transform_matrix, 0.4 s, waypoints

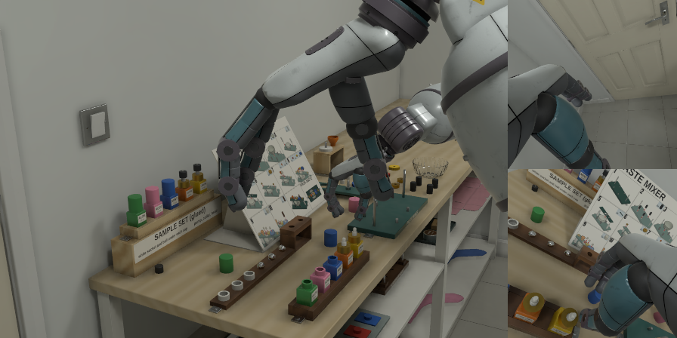R 555 -480 133, 0 -1 -100, 83 -56 1, 36, tips 21 30 153, 34 86 155, 9 86 154. L 698 397 518, 0 0 -100, -100 0 0, 119, tips 21 14 152, 30 -130 154, 6 -130 154. Base. Camera 731 994 733, 4 -95 -31, -100 -3 -3
right matrix: 0.557 0.830 0.003 0.555 0.830 -0.557 -0.012 -0.480 -0.009 0.009 -1.000 0.133; gripper: 0.036; thumb: 0.021 0.030 0.153; index: 0.034 0.086 0.155; middle: 0.009 0.086 0.154
left matrix: 0.001 -1.000 -0.001 0.698 -1.000 -0.001 -0.003 0.397 0.003 0.001 -1.000 0.518; gripper: 0.119; thumb: 0.021 0.014 0.152; index: 0.030 -0.130 0.154; middle: 0.006 -0.130 0.154
base: 0.000 0.000 0.000

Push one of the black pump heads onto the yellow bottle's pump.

right matrix: 0.312 0.950 0.015 0.532 0.950 -0.312 -0.007 -0.581 -0.002 0.017 -1.000 0.093; gripper: 0.031; thumb: 0.022 0.032 0.153; index: 0.034 0.084 0.154; middle: 0.009 0.085 0.154
left matrix: 0.001 -1.000 0.000 0.698 -1.000 -0.001 -0.001 0.397 0.001 0.000 -1.000 0.518
